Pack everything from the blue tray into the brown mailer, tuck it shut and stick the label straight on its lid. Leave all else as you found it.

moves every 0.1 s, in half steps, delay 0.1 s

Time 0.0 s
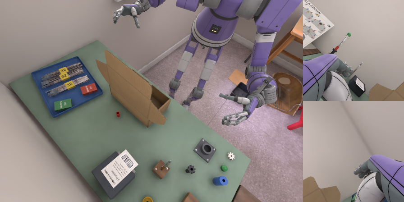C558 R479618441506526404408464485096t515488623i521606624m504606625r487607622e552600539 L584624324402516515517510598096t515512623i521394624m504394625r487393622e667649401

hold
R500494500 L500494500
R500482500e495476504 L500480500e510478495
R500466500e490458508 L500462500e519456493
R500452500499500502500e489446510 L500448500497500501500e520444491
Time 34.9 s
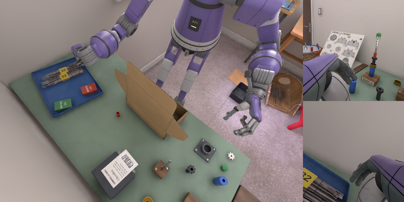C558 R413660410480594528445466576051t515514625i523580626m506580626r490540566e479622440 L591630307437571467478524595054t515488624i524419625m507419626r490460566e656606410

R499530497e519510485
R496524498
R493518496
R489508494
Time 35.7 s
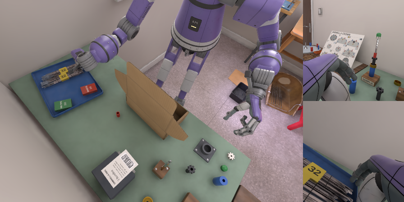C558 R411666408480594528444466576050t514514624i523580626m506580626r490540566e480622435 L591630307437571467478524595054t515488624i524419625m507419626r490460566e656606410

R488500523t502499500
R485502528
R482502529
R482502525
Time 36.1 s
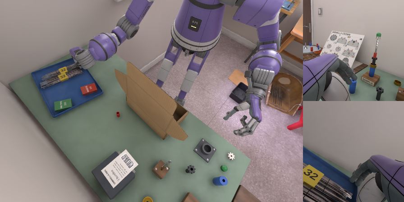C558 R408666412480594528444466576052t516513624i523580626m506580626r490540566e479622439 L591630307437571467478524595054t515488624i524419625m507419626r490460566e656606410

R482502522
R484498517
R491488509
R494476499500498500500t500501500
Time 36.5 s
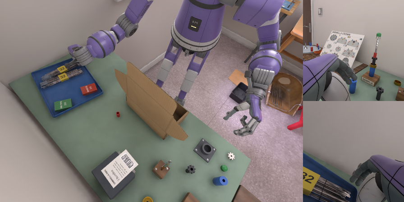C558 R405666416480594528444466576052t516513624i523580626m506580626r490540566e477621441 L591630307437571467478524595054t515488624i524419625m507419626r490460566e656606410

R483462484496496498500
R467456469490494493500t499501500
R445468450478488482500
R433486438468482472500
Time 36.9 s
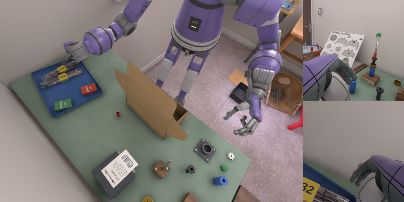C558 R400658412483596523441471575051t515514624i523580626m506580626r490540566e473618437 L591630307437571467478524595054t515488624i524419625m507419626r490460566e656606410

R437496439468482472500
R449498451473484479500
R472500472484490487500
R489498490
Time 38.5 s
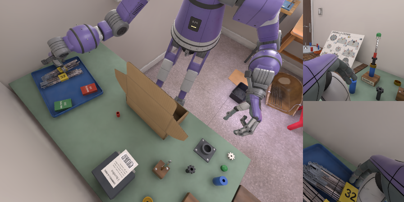C558 R388669399500600500427500569046t515516624i524577625m506577625r490540566e467613428 L591630307437571467478524595054t515488624i524419625m507419626r490460566e656606410

hold
hold
Rt500505500i500494500m500495500
Rt500511500i500489500m500489500
Rt500511500i500488500m500489500
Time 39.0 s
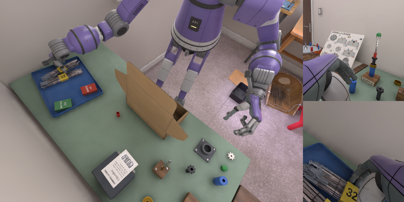C558 R388669399499600500427499569042t515518624i524574626m506574625r490540566e467613428 L591630307437571467478524595054t515488624i524419625m507419626r490460566e656606410

Rt500504500i500497500m500499500
Rt501506499m500499499
Rt501512497i499496498m500496498r500500497
Rt502517497i499493498m500493498
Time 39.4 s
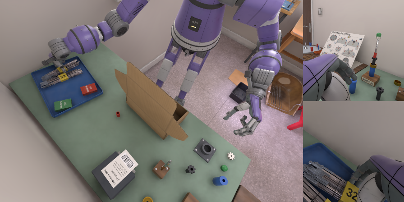C558 R388669399499600500427500569036t515520624i524571626m506571625r490540565e467613428 L591630307437571467478524595054t515488624i524419625m507419626r490460566e656606410

Rt502516497i499492498r500500497
Rt501516497i499491498m499492498r500500497
hold
Rr500500497
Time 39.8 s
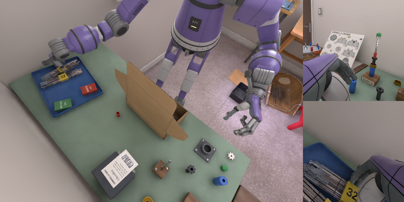C558 R388669399500600500427500569035t515520624i524570625m506570625r490540561e467613428 L591630307437571467478524595054t515488624i524419625m507419626r490460566e656606410

hold
Rr500501497
hold
Re490492511
Rr500501499e480486521
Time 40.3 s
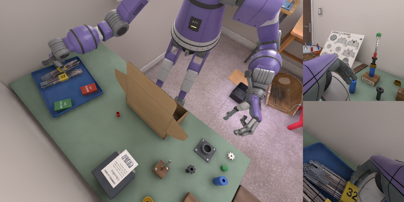C558 R388669399500600500427500569035t515520624i524570625m506570625r490541557e466613429 L591630307437571467478524595054t515488624i524419625m507419626r490460566e656606410

Re474480527
Re473480526
Rr500501499e472476524
R500498500e474478523
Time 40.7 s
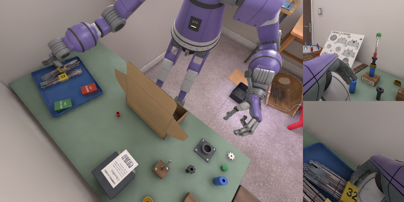C558 R388669399500600500427500569035t515520624i524570625m506570625r490542557e461609434 L591630307437571467478524595054t515488624i524419625m507419626r490460566e656606410

R502472501e483484523
R509442500499496502500
R533426497497488510500
R566432499497478519500
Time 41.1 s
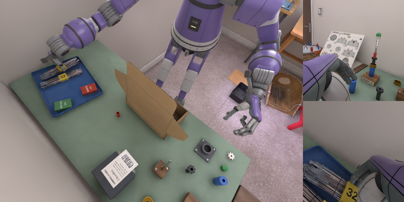C558 R389662399498600500426499567035t515520624i524570625m506570625r490543556e459607442 L591630307437571467478524595054t515488624i524419625m507419626r490460566e656606410

R595448500495468527500
R608462501495462531500
R620474500494460533500
R618476499494460533500e536490589
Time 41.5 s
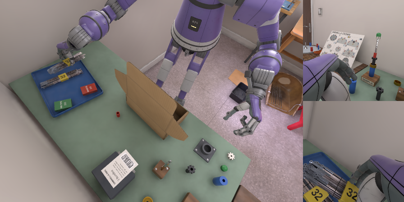C558 R408652399480598494414485549035t515520624i524570625m506570625r490543556e467609463 L591630307437571467478524595054t515488624i524419625m507419626r490460566e656606410

R618478499494460533500e531482582
R615476500494460533500e529480570
R615478500494460533500e529482561
R617478501494460533500e529484552
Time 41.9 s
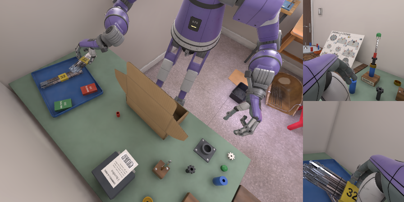C558 R431646399461590481410466525035t515520624i524570625m506570625r490543556e473605478 L591630307437571467478524595054t515488624i524419625m507419626r490460566e656605410

R615478500492460532500e528486544
R615478500492458532500e528488537
R610482493495460531500e527498526
R610484484498460530500e527506514
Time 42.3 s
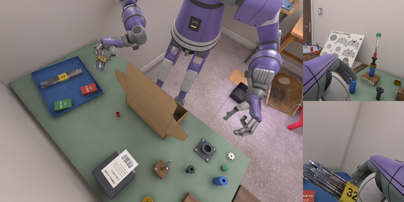C558 R455641398449578464416446502035t514520624i524570625m506570625r490543556e478603486 L591630307437571467478524595054t515488624i524419625m507419626r490460566e656606410

R605486468500460525500
R598490452503460520500
R589494434507462513500
R580498422512466507500
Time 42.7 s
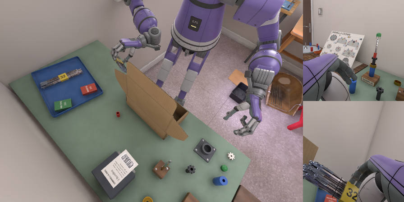C558 R476638390449570450429433480035t514520624i524570625m506570625r490543556e485608484 L591630307437571467478524595054t515488624i524419625m507419626r490460566e656605410

R573500414518470500500e524552447
R570502410522474493500e527554435
R571502409527478487500e541560422
R571502409534482479500e554560406
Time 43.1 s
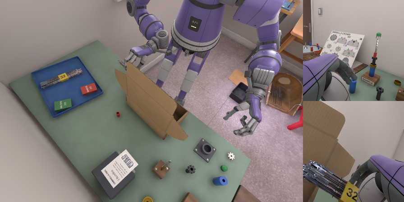C558 R492639373459577451434438458035t514520624i524570625m506570625r490543556e492620472 L591630307437571467478524595054t515488624i524419625m507419626r490460566e656605410

R570506410539486473500e565560385
R572504407544490469500e573552362
R572506407546492468500e567536343
R571502409545492467500e565516340
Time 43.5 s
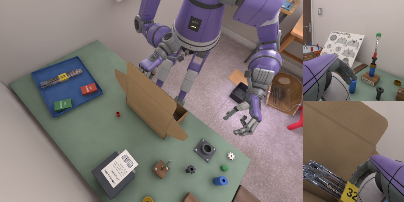C558 R507641356479594473429466438035t514520624i524570625m506570625r490543556e506630445 L591630307437571467478524595054t515488624i524419625m507419626r490460566e656605410

R563504420541492470500e560500362
R552502435534492475500e542488386
R532500460520496483500e517488430
R513500484
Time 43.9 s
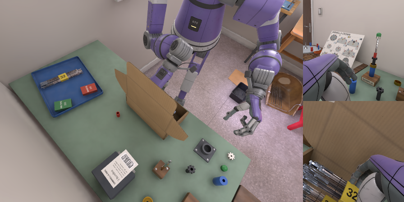C558 R520642341498600499429498429035t514520624i524570625m506570625r490543556e515629421 L591630307437571467478524595054t515488624i524419625m507419626r490460566e656606410

hold
hold
R496526498
R494554494
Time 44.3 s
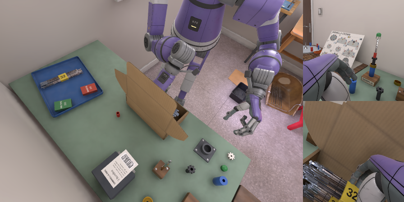C558 R521642341500600500429500430035t514520624i524570625m506570625r490543556e515629421 L591630307437571467478524595054t515488624i524419625m507419626r490460566e656605410

R495574497
R496576498
R498568499
R498554499e491502513
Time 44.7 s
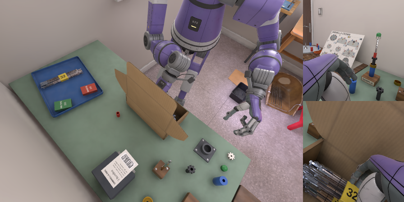C558 R520657340500600500429500430035t514520624i524570625m506570625r490543556e514630427 L591630307437571467478524595054t515488624i524419625m507419626r490460566e656605410

R500544500
R500536500
R500520500
R500506500
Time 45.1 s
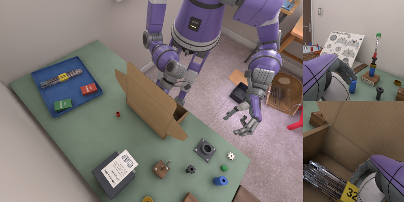C558 R520666340500600500429500430035t514520624i524570625m506570625r490543556e513630428 L591630307437571467478524595054t515488624i524419625m507419626r490460566e656606410

hold
hold
hold
hold
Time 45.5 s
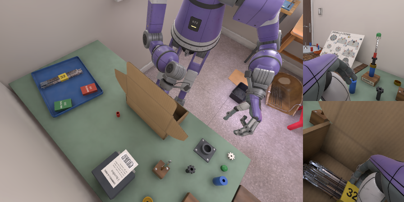C558 R520666340500600500429500430035t514520624i524570625m506570625r490543556e513630428 L591630307437571467478524595054t515488624i524419625m507419626r490460566e656605410

Rt500509499i499496500m500496499
Rt501500500i500499500m500499500
Rt500499500i500501500m500501500
Rt500499500i500502500m500502500
Rt500499500i500502500m500503500
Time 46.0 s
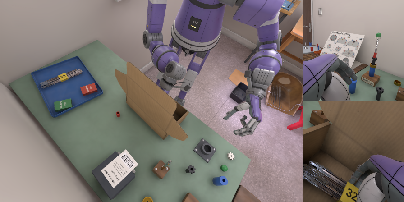C558 R520666340500600500429500430039t515518625i524572626m506572626r490543556e513630428 L591630307437571467478524595054t515488624i524419625m507419626r490460566e656605410

Rt500498500i500503500m500503500
Rt500494500i500508500m500508500r500498504
Rt500496500r500499505
Rr500499505
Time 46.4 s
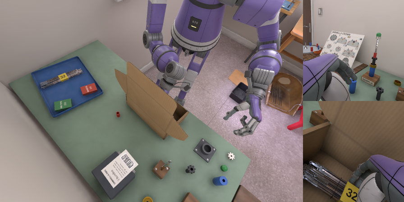C558 R520666340500600500429500430051t514513625i524579626m506579626r490542559e513630428 L591630307437571467478524595054t515488624i524419625m507419626r490460566e656605410

Rr500499505
Rr500499505
hold
R500482500
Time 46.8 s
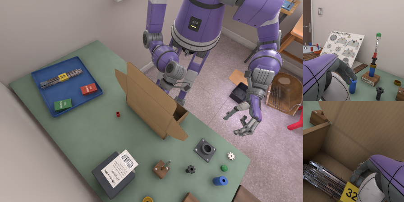C558 R520666340500600500429500430052t514513625i524580626m506581626r490541565e513630428 L591630307437571467478524595054t515488624i524419625m507419626r490460566e656606410

R501450503
R503418504
R502398505499500502500e503496472
R489402521493506512500e494498486
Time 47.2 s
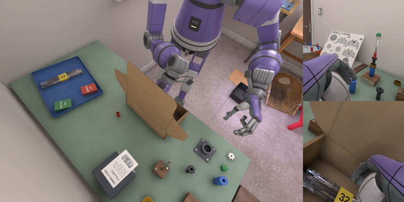C558 R520652340500600499429499430052t515513625i524580626m506581626r490541566e514630425 L591630307437571467478524595054t515488624i524419625m507419626r490460566e656606410

R469424549485516528500e483502523
R454456575477526540500e473506560
R446480585471530546500e467506580
R443492587470532548500e461502586
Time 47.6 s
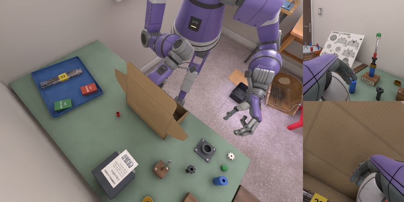C558 R511640352476596487423472443052t515513625i524580626m506581626r490541566e509631434 L591630307437571467478524595054t515488624i524419625m507419626r490460566e656605410

R438494587469530547500e473496594
R431490583467526541500e489488610
R421486580463518532500e482478619
R411480570460510520500e445464609
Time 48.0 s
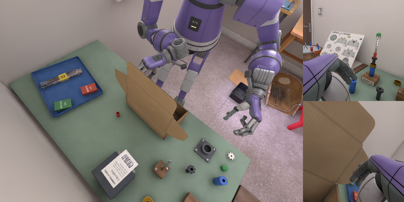C558 R496638369448581472426441467052t515513625i524580626m506581626r490541566e504628456 L591630307437571467478524595054t515488624i524419625m507419626r490460566e656605410

R400476560459500505500e406448597
R393476548463500494500e395438578
R393486536470508484500e415444554
R389500525480522478500e441460525
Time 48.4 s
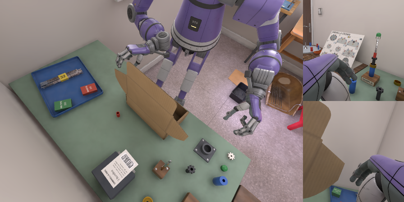C558 R475633378449572454424437486052t515513625i524580626m506581626r490541566e485617472 L591630307437571467478524595054t515488624i524419625m507419626r490460566e656605410

R391516514492534473500e468486497
R385524507501544469500e485506472
R387530504506548467500e494518456
R387530504507550465500e494522443
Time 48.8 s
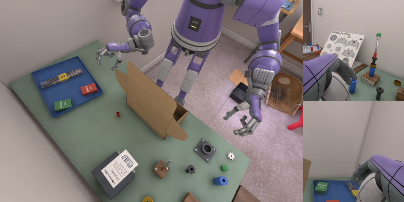C558 R452637381453581465412454510052t515513625i524580626m506581626r490541566e480616469 L591630307437571467478524595054t515488624i524419625m507419626r490460566e656605410

R389532505507550465500e492522434
R389532505507550465500e486520425
R389532505509548466500e480512417
R387532504507548465500e473504409
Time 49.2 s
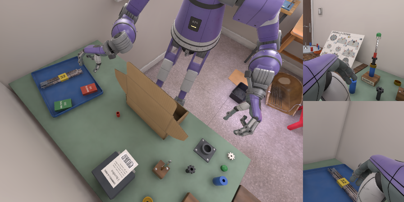C558 R430644382466592483412474539052t515513625i524580626m506581626r490541566e478620454 L591630307437571467478524595054t515488624i524419625m507419626r490460566e656606410

R384532504507548465500e466494403
R386532505507548465500e458482399
R386532505507548465500e451464392
R393528505505544469500
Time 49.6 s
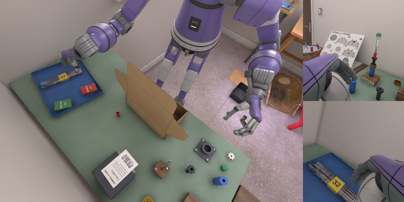C558 R407651384487599496426493567052t515513625i524580626m506581626r490541566e469616434 L591630307437571467478524595054t515488624i524419625m507419626r490460566e656606410

R411524505505536473500
R439516504505524482500
R471508503504512493500
hold
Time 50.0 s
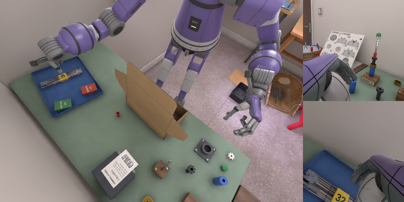C558 R394655385501600500440501580052t515513625i524580626m506581626r490541566e462606419 L591630307437571467478524595054t515488624i524419625m507419626r490460566e656606410

R500500500
hold
R498512499
R498534499
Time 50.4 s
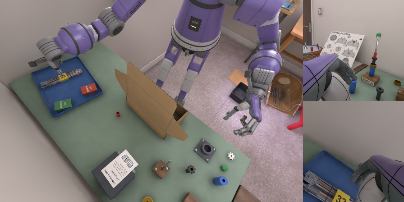C558 R394656385500600500440500580052t515513625i524580626m506581626r490541566e462607419 L591630307437571467478524595054t515488624i524419625m507419626r490460566e656606410

R499548502
R500550500
R500546500
R500540500
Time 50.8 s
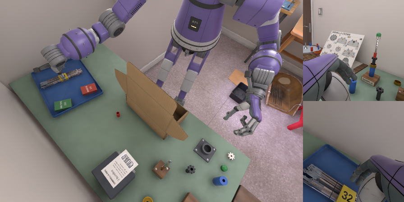C558 R394665385500600500440500580052t515513625i524580626m506581626r490541566e463607416 L591630307437571467478524595054t515488624i524419625m507419626r490460566e656606410

R500528500
R500514500
hold
Rt501500500m501500500
hold
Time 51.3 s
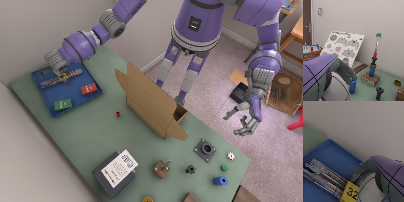C558 R394669385500600500440500580052t514513624i524580626m506581625r490541566e464607415 L591630307437571467478524595054t515488624i524419625m507419626r490460566e656606410

Rt501506500i500494500m500494500
Rt501511500i500488500m500489500
Rt500512500i500488500m500488500
Rt500511500i500491500m500489500
Rt500503499i500498499m500499499
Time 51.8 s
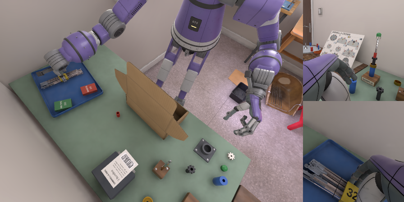C558 R394669385500600500440500580036t515519625i524570626m506570626r490541566e464607415 L591630307437571467478524595054t515488624i524419625m507419626r490460566e656606410

Rt501509498i499496498m500498498r500500499
Rt501516496i499494498m500495497r500500497
Rt501517496i499492498
Rt501517496i499491498m499492498r500500497
Rr500500497
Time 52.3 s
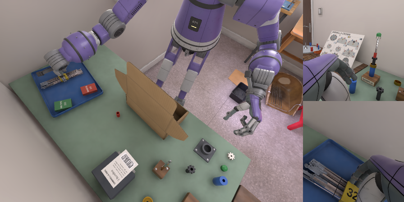C558 R394669385500600500440500580035t515520624i524570625m506571625r490541562e464607415 L591630307437571467478524595054t515488624i524419625m507419626r490460566e656606410

hold
Rr500501497
hold
hold
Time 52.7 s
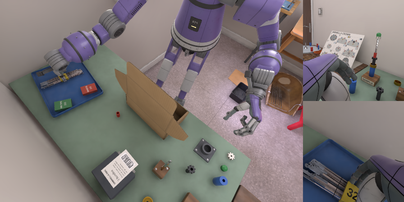C558 R394669385500600500440500580035t515520624i524570625m506570625r490542558e464607415 L591630307437571467478524595054t515488624i524419625m507419626r490460566e656606410

Rr500501498
hold
R502484501
R504450500499498502500
R519428503498492508500
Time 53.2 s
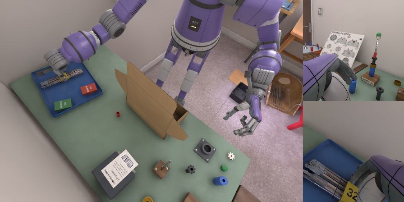C558 R394665385500600500439500580035t515520624i524570625m506570625r490543557e464608417 L591630307437571467478524595054t515488624i524419625m507419626r490460566e656606410

R545434508499482515500
R566448512500474521500
R587460515499466527500e541544610
R608468519498458533500e548536627
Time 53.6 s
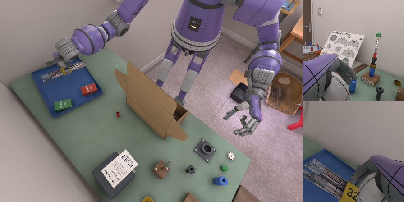C558 R406653387485599498428491568035t515520624i524570625m506570625r490543557e470616435 L591630307437571467478524595054t515488624i524419625m507419626r490460566e656606410

R620474521499452536500
R624474523498450538500
R619476522496452537500
R620476521496452537500e531478612
